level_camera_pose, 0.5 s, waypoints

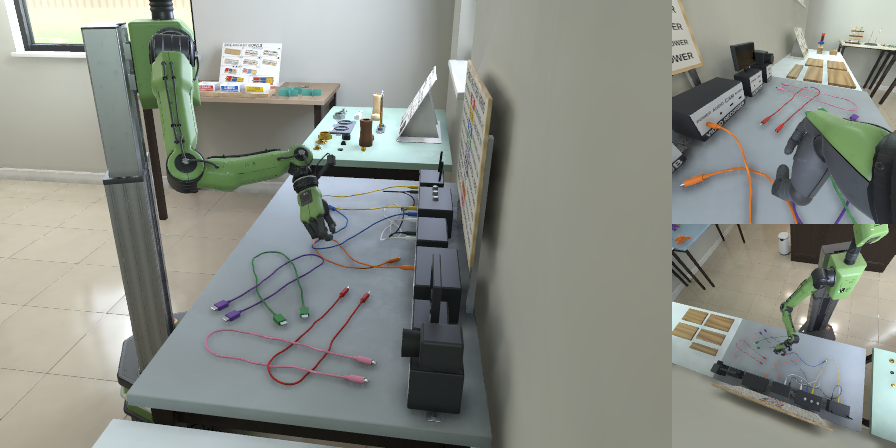R -9 580 1220, 48 88 -3, -15 5 -99, 9, tips 17 30 106, 18 65 107, 6 43 74, -10 40 66. Base. Camera 663, 0 41 91, 100 0 0
R498645555548588497485505401009t500500500i500500500m500500500r500500500 B500500500

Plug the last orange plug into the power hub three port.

Ri500500501r500500499 B560499471
